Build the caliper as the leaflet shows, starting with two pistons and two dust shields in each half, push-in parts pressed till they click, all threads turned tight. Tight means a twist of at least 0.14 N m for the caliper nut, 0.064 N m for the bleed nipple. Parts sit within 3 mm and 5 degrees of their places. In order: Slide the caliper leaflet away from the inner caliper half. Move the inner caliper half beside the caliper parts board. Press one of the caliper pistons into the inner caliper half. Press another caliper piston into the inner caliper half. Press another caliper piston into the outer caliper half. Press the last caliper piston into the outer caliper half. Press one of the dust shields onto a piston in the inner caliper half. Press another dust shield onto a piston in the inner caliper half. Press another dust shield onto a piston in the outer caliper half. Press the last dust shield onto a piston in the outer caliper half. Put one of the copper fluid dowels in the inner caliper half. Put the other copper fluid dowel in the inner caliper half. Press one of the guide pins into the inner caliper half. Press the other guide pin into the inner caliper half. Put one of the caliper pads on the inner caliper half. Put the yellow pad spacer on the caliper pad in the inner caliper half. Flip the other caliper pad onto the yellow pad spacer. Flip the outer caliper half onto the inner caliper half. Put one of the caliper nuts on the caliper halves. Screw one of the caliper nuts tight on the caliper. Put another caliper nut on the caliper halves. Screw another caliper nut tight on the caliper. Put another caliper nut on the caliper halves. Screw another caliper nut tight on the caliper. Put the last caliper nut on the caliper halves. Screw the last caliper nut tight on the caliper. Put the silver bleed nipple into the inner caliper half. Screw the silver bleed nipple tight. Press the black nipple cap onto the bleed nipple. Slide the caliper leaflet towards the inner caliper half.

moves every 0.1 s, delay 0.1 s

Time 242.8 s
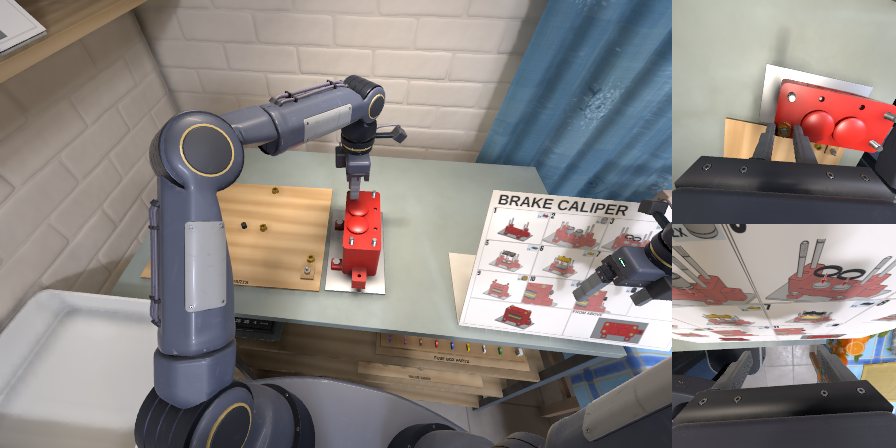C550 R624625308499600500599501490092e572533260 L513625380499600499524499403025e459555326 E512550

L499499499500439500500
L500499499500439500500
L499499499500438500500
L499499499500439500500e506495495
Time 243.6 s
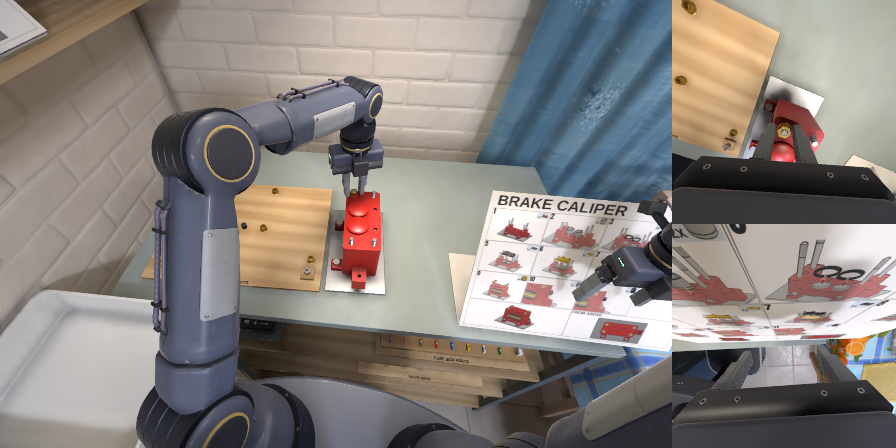C550 R624625308499600500599501490092e572533260 L513626380501600499591500541025e466550320 E512550

L499499499501440500500
L499499499500439500500
L499499500500442500475
L499499500500462500500
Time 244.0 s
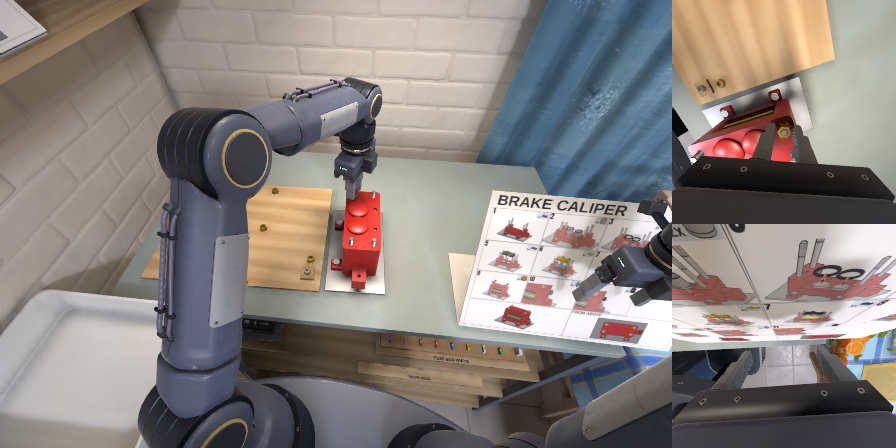C550 R624625308499600500599501490092e572533260 L514625380501600500519499598025e471548316 E512550

L499499499500486500500
L499500499500498500500
hold
hold
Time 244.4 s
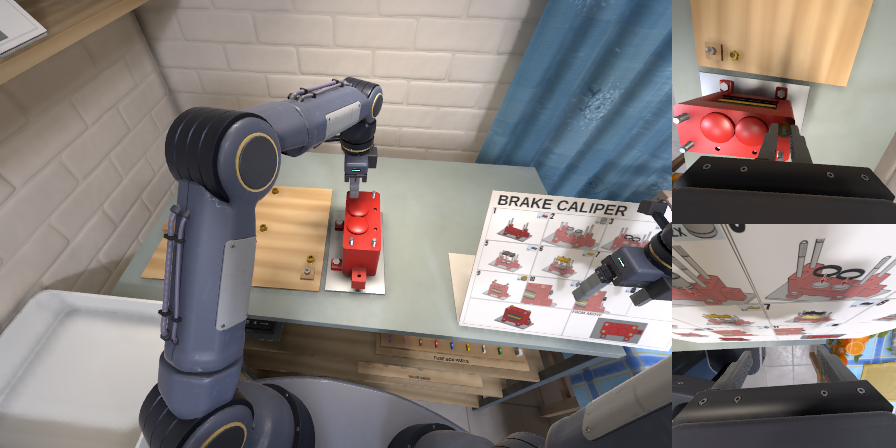C550 R624625308499600500599501490092e572533260 L514625380501600500506500600016e471548316 E512550

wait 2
L499500499500524500500
L499500499500548500500
L499500499500561500500
L499500499500561500500e486507510
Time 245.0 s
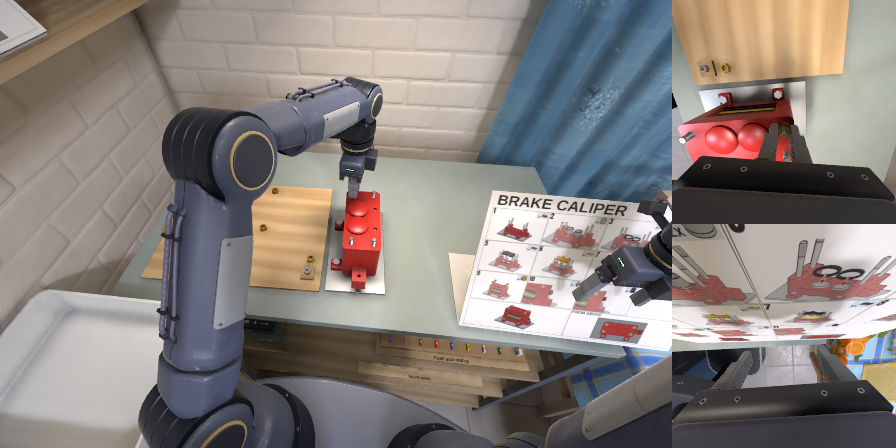C550 R624625308499600500599501490092e572533260 L513625380501600500547500588016e469549318 E512550

L499500499500561500500
L499500499500561500500
L499500499500562500500
L499500499499560500500
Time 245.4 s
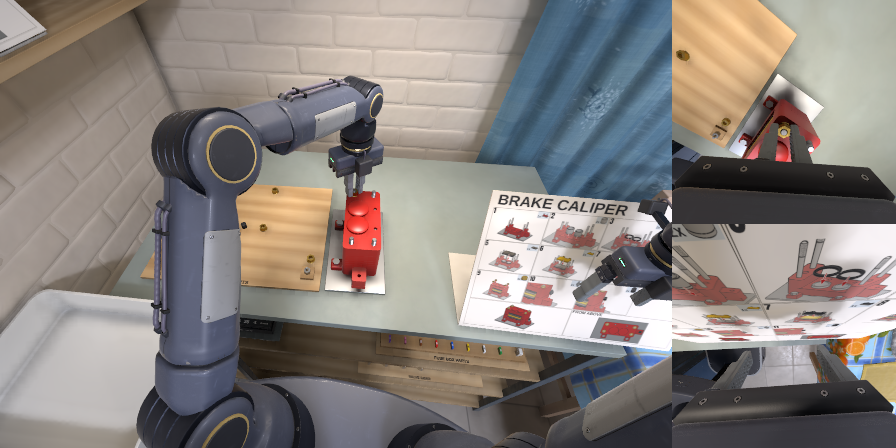C550 R624625308499600500599501490092e572533260 L513625380501600500598500520016e464551321 E512550

L499500499499560500500
L499500499500562500500
L499500499500561499500
L499500499500561500500
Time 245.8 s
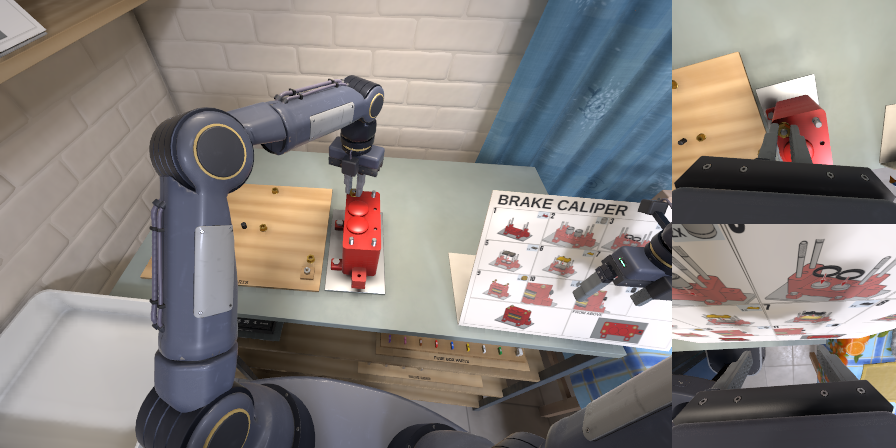C550 R624625308499600500599501490092e572533260 L513625380500600499579500438016e460553324 E512550

L499500499500560500500
L499500499499560500500
L499500499500560500500
L499500499500562500500e490510509
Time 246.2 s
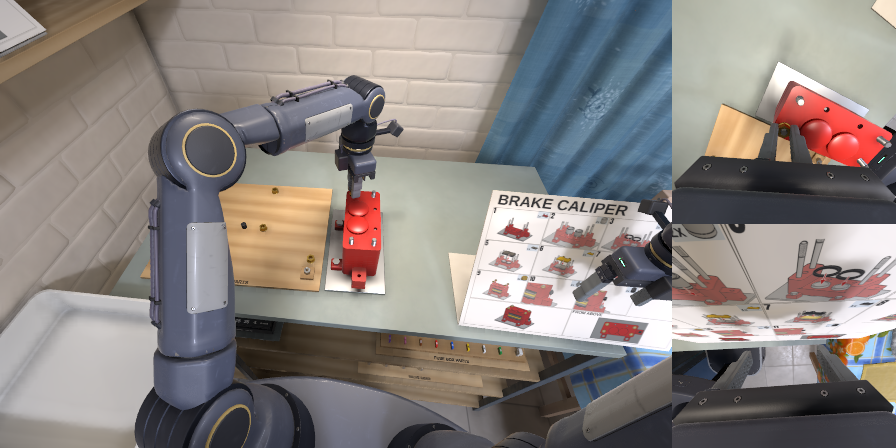C550 R624625308499600500599501490092e572533260 L513625380499600499505500400016e458556327 E512550

L499500499500561500500
L499500499500560500500
L499500499499561500500
L499500499499561500500
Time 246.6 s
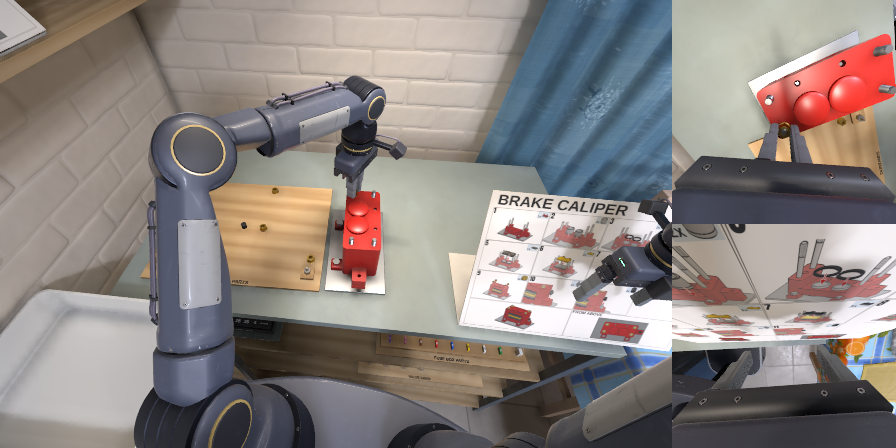C550 R624625308499600500599501490092e572533260 L513625380499600501427500432016e454559330 E512550

L499500500500561500500
L499500500500561500500
L499500500500561500500
L499500500500558500510
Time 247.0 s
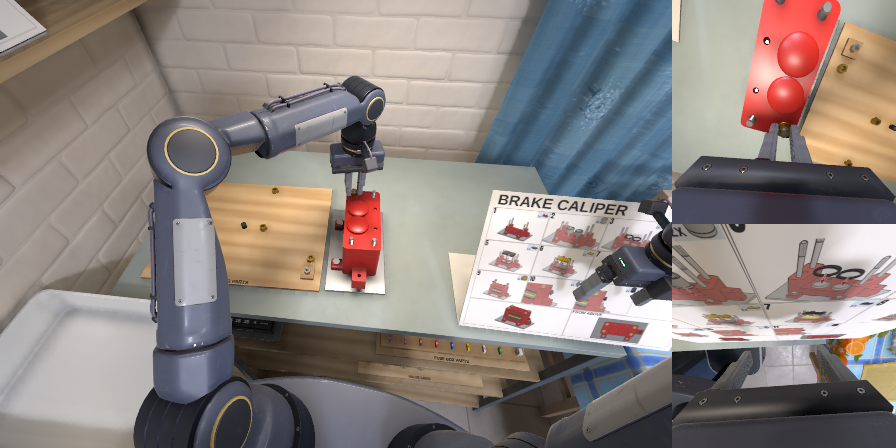C550 R624625308499600500599501490092e572533260 L514625380499600501401499512016e451562332 E512550

L499500500500536500509
L499500500500514500500
hold
hold
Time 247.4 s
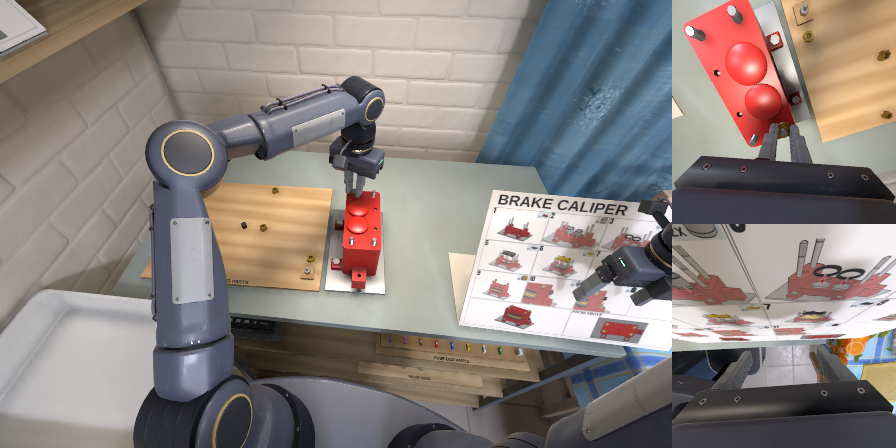C550 R624625308499600500599501490092e572533260 L513625380500600501415499553022e451564333 E512550

L499499499
L499499498500496500500
L499499498500476500500e501499500
L500499499500454500500
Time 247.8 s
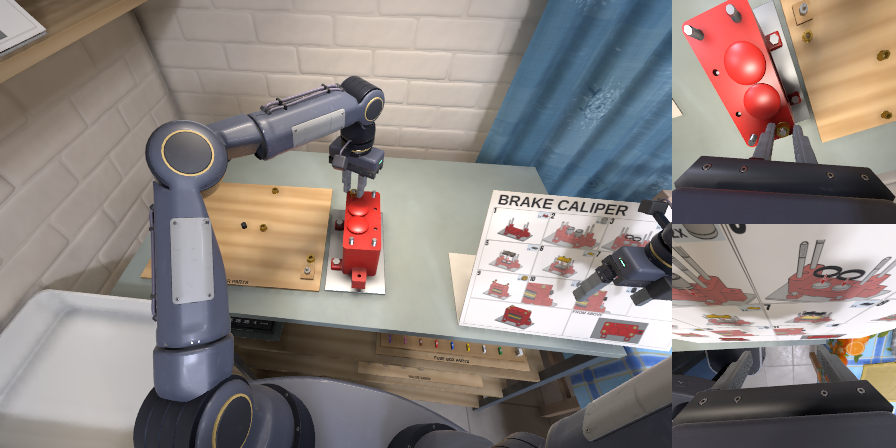C550 R624625308499600500599501490092e572533260 L513626380499600501412499548025e451563333 E512550

L500499499501441500500
L500499499501439500500
L499499499500437500500
L499499499500439500500
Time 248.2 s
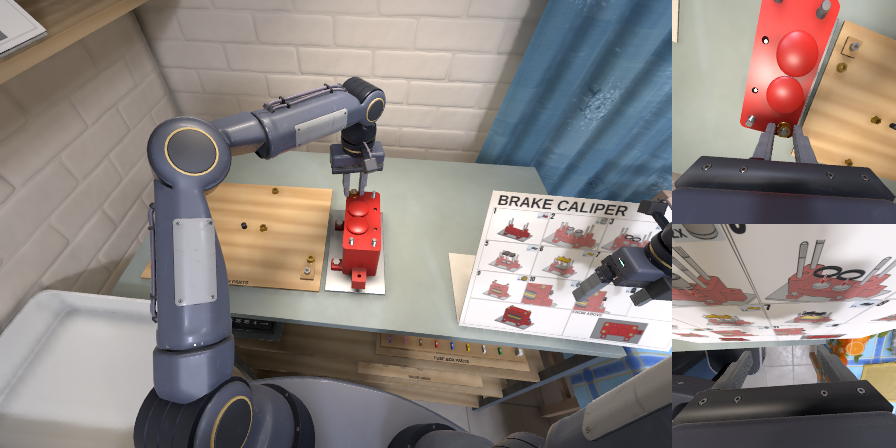C550 R624625308499600500599501490092e572533260 L513626380499600500409499459025e454560330 E512550

L499499499500438500500
L500499499501439500500e506495496
L499499499500438500500
L499500499500438500500
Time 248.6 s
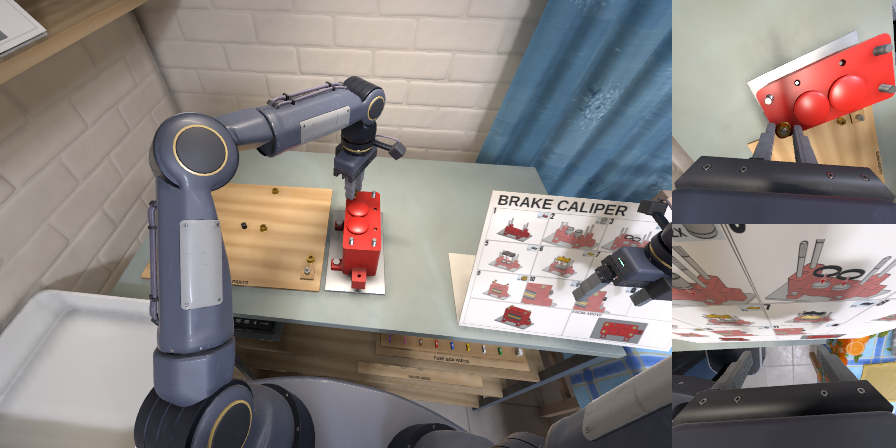C550 R624625308499600500599501490092e572533260 L513626380499600500473499404025e456557328 E512550

L499499499500439500500
L500499499500440500500
L500499499500439500500
L499499499500439500500
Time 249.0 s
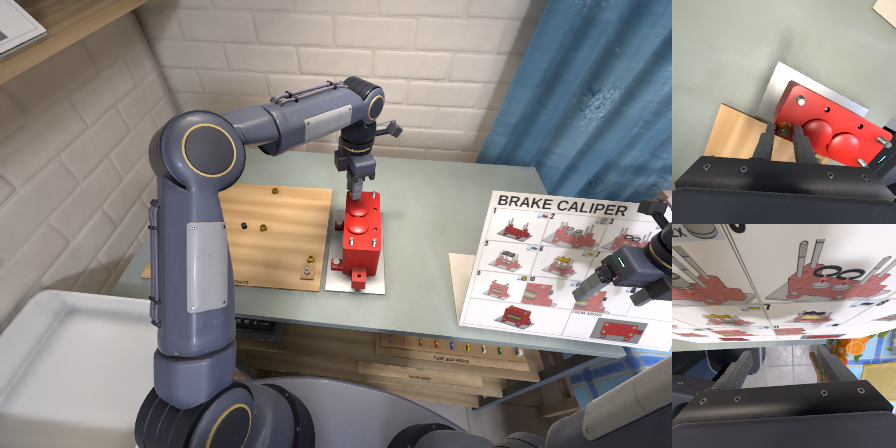C550 R624625308499600500599501490092e572533260 L513626380499600499547499412025e460554325 E512550

L499499499500438500500
L499499499500439500500
L500500499500438500500
L500499499500439500500e508496495
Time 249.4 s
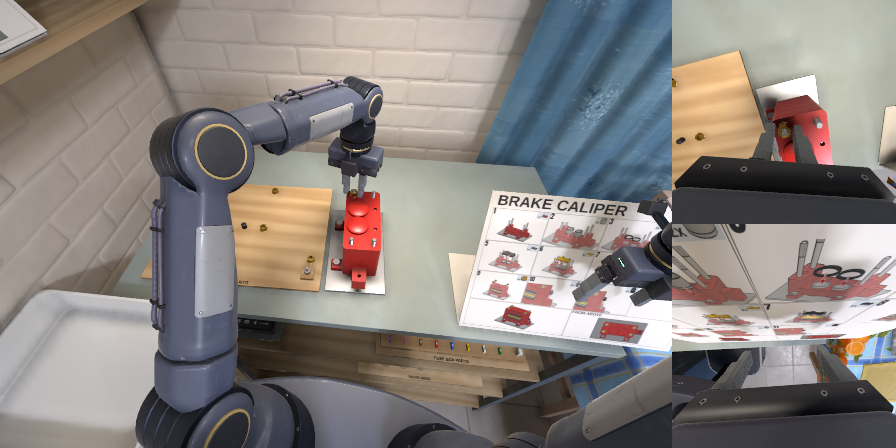C550 R624625308499600500599501490092e572533260 L513626380501600499599499489025e463552322 E512550

L499499499500438500500
L499499499500439500500
L500499499500438500500
L499499499500439500500
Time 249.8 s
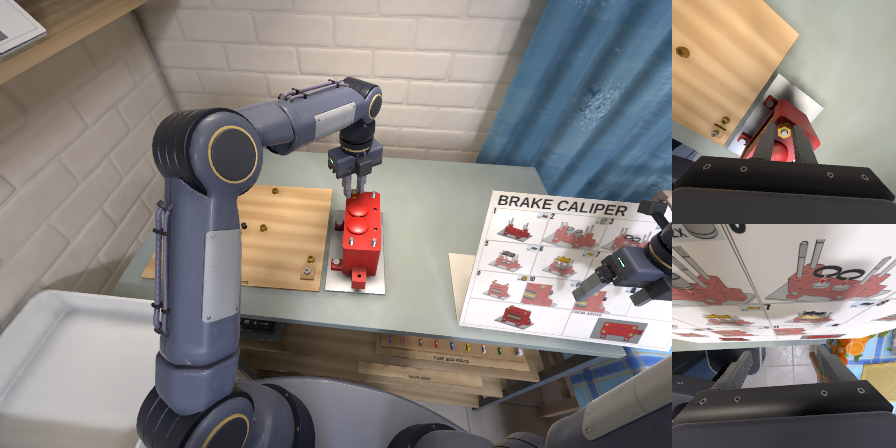C550 R624625308499600500599501490092e572533260 L514626380501600499579499562025e467550319 E512550

L499500500500438500500
L499500500500444500475
L499500499500462501500
L499499499
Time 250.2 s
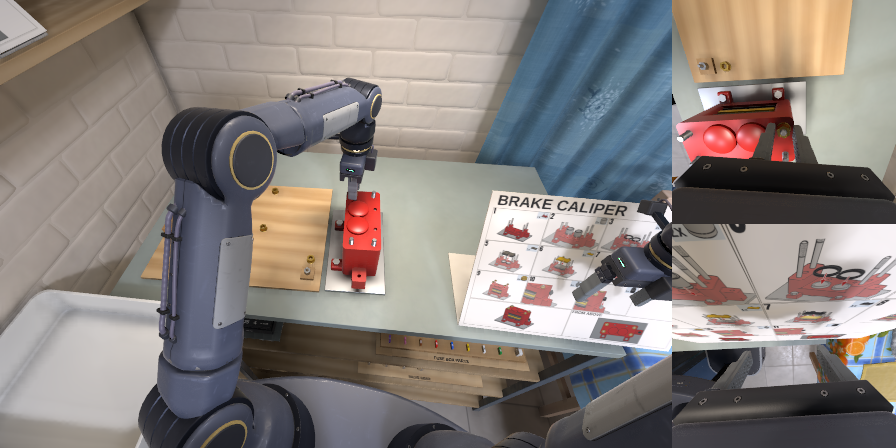C550 R624625308499600500599501490092e572533260 L513626380501600500509500600025e471548316 E512550

hold
L499499499501500500500
hold
hold
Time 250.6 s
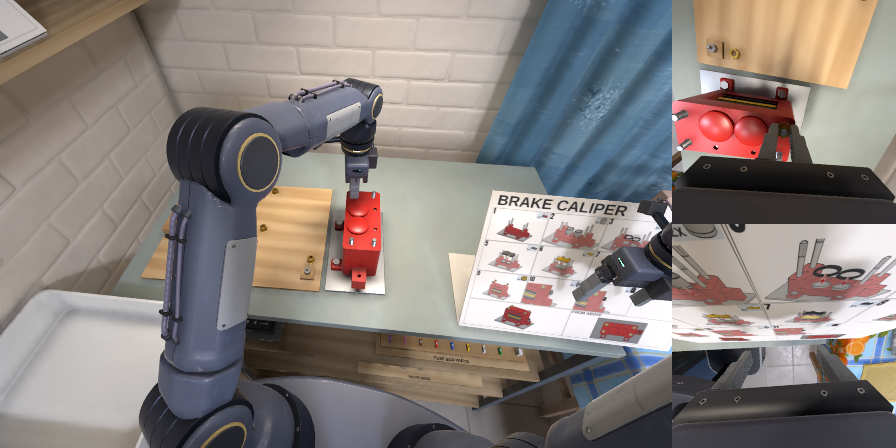C550 R624625308499600500599501490092e572533260 L513626380501600501503499600016e472548316 E512550

hold
L499499499500525500500
L499499499500549500500
L499499499500561499500e485506510
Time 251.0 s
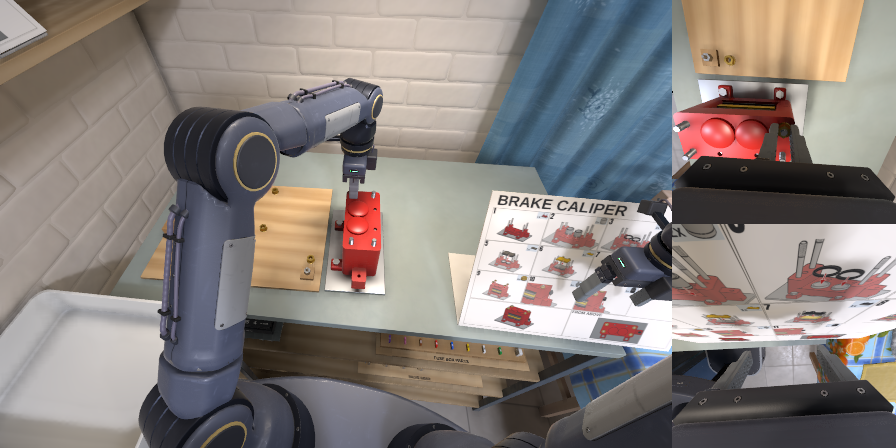C550 R624625308499600500599501490092e572533260 L513626380501600500544499590016e470548317 E512550

L499499499500562499500
L499499499500563500500
L499499499500562500500
L499499499500562500500
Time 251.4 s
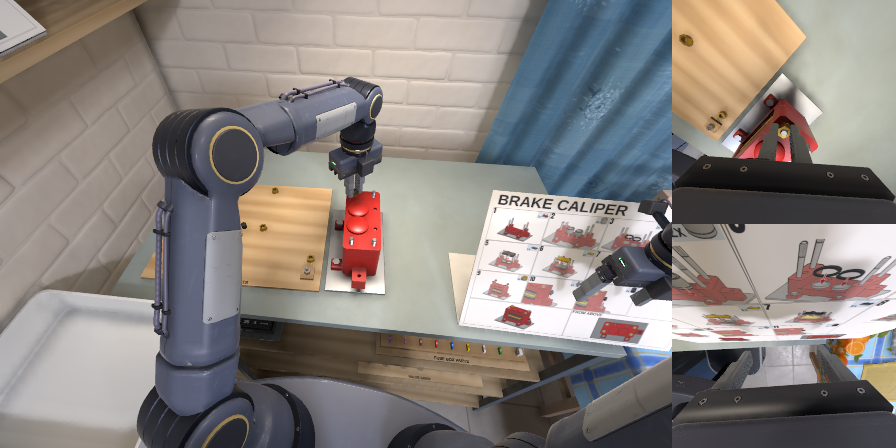C550 R624625308499600500599501490092e572533260 L513626380501600500595499532016e465550320 E512550

L499499499500562500500
L499499499499563500500
L499499499499563500500
L499499499500562500500
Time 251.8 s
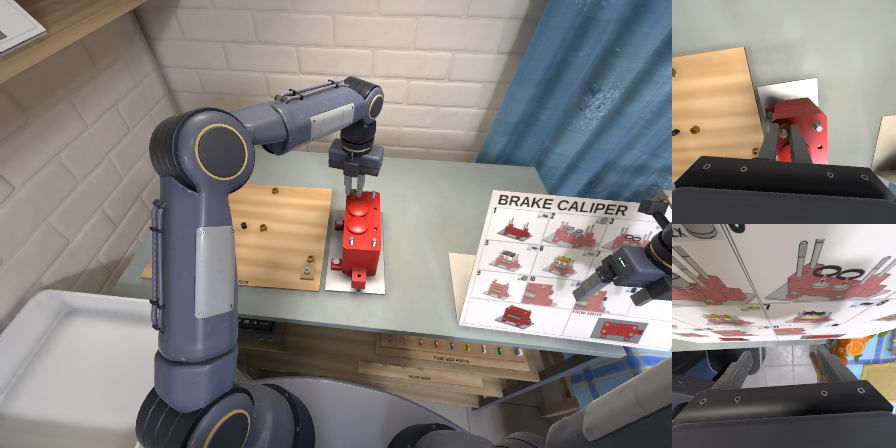C550 R624625308499600500599501490092e572533260 L513626380500600499579500439016e461553324 E512550

L499499499500562500500
L499499499500563500500e490509510
L499499499500562500500
L499499499500562500500
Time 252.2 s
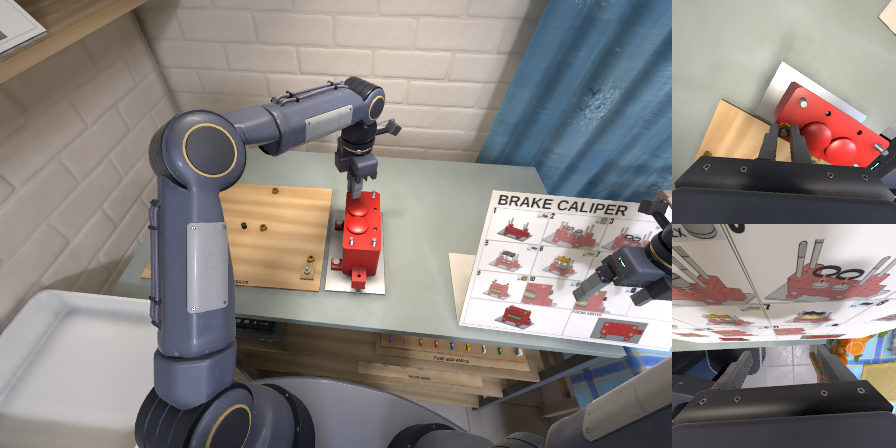C550 R624625308499600500599501490092e572533260 L513626380499600500513500401016e457556327 E512550

L499499499500561500500
L499499499500562500500
L499499499499563500500
L499499499499563500500
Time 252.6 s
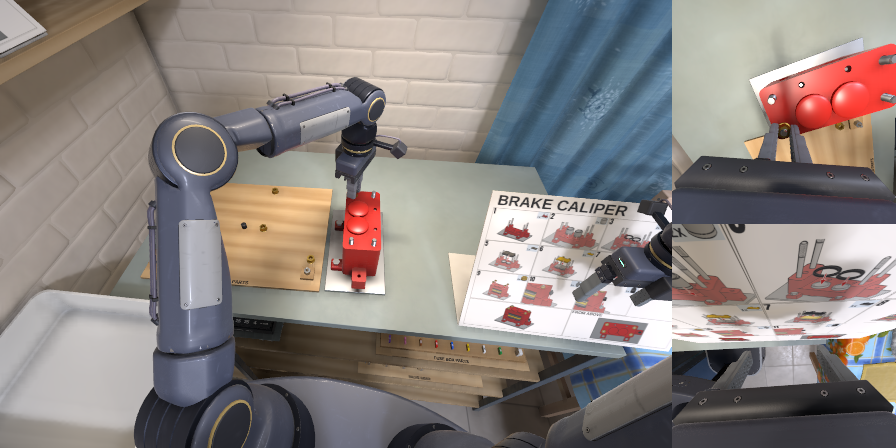C550 R624625308499600500599501490092e572533260 L513626380499600500432500427016e455559329 E512550

L499499500500562500500
L499499500500562500500
L499499500500562500500e492512508
L499499500500563500500
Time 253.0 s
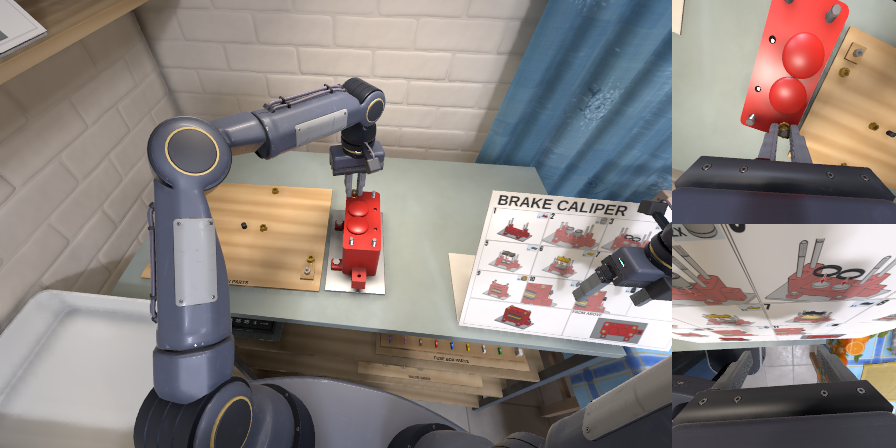C550 R624625308499600500599501490092e572533260 L513626380499600501400499507016e451562332 E512550

L499499500500557500510
L499499500500537500509
L499499500500516500500
hold
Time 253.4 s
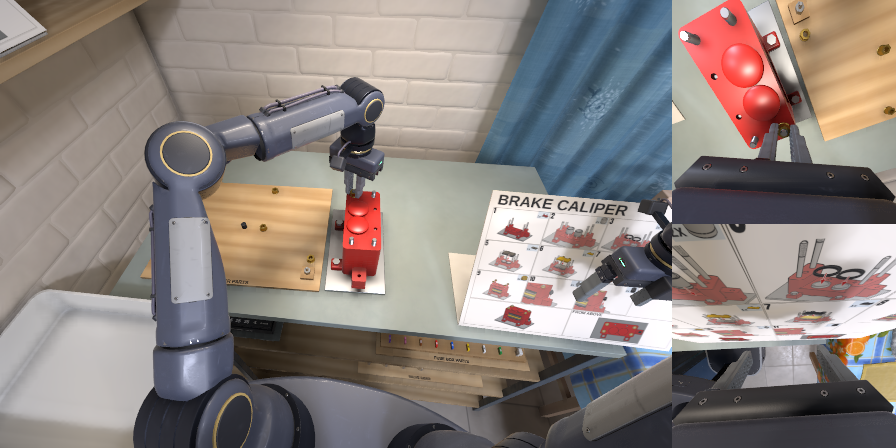C550 R624625308499600500599501490092e572533260 L513626380500600501419499558019e450565334 E512550

hold
hold
L500500498500496500500
L499499498500476500500
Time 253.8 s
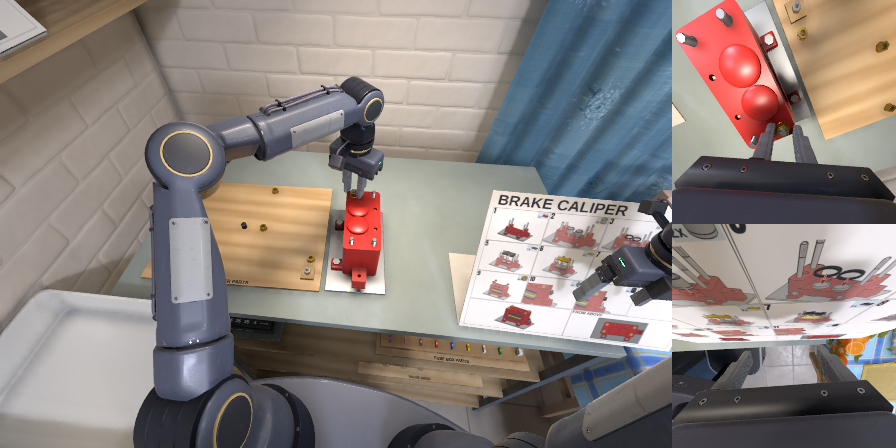C550 R624625308499600500599501490092e572533260 L513626380500600501418499557025e450564334 E512550

L499499499500453500500
L499499499500441500500
L500499499500439500500
L499499499500438500500e506494496
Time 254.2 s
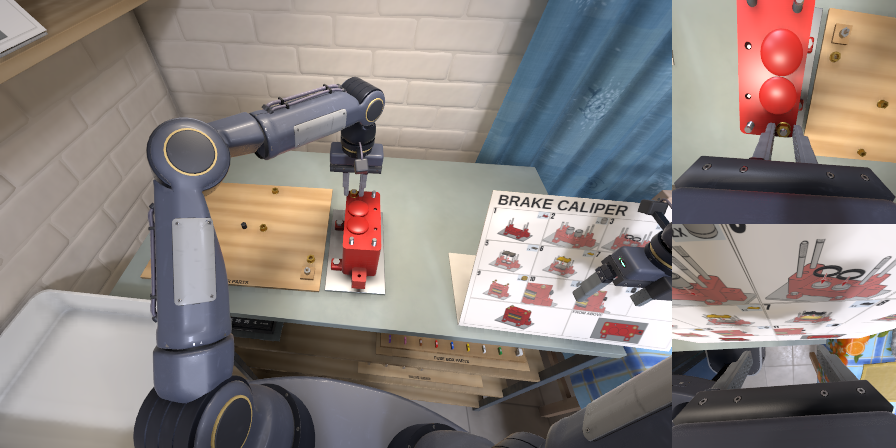C550 R624625308499600500599501490092e572533260 L513626380499600500403499475025e453561331 E512550

L499499499500439500500
L499499499500438500500
L500499499500438500500
L500499499500440500500
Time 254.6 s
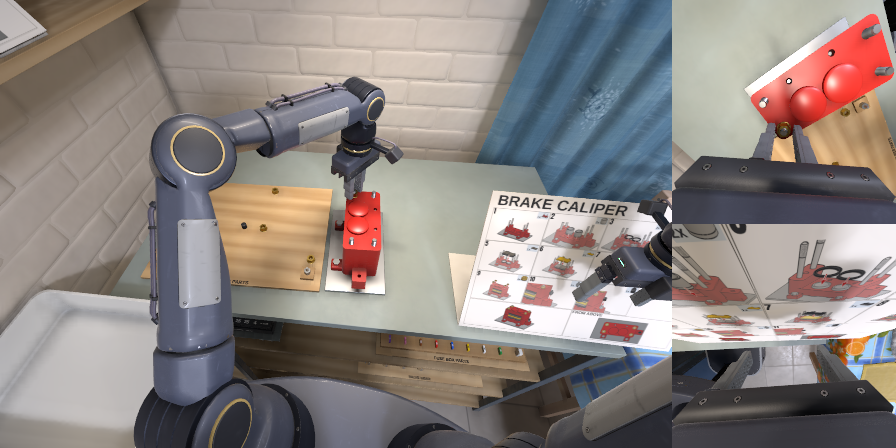C550 R624625308499600500599501490092e572533260 L513626380499600499456499410025e455558329 E512550

L499499499500439500500
L499499499500438501500
L499499499500439501500e507496496
L500499499500438500500
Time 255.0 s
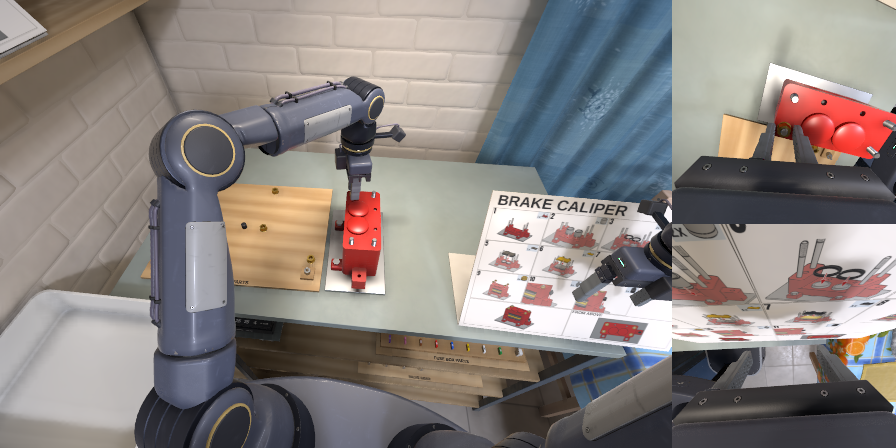C550 R624625308499600500599501490092e572533260 L513626380499600499531499405025e459555326 E512550

L499499499501438500500
L500499499500439500500
L500499499500439500500
L499499499500439500500
